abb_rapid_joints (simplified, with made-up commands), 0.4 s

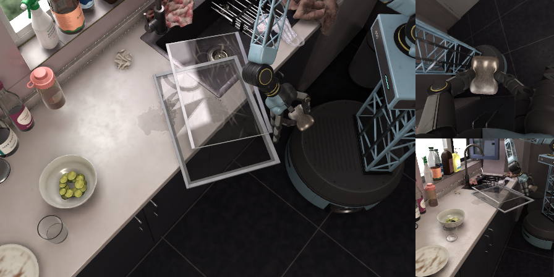R joints 31 70 55 115 -35 62 23, 432 168 889, -66 15 -74, 71 46 -53, 40, tips 0 -33 176, 30 123 158, 0 31 178, -30 111 168. Torso joints 598. Camera 825 953 2289, -3 -44 -90, -100 0 3
MoveAbsJ [30.7,70.5,55.0,115.4,-35.3,62.4,23.3], v10, fine, tool0;
g_MoveTo 40.2;
Set_thumb [0.0,-32.7,176.2];
Set_index [30.3,123.4,158.3];
Set_middle [0.0,30.7,178.4];
Set_ring [-30.3,111.1,168.1];
Set_torso [597.9];

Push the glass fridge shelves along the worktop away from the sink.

MoveAbsJ [26.2,72.1,56.5,111.6,-33.6,60.3,27.5], v200, fine, tool0;
g_MoveTo 36.2;
Set_thumb [0.0,-30.5,175.4];
Set_middle [0.0,28.4,178.3];
Set_ring [-30.3,122.9,158.0];
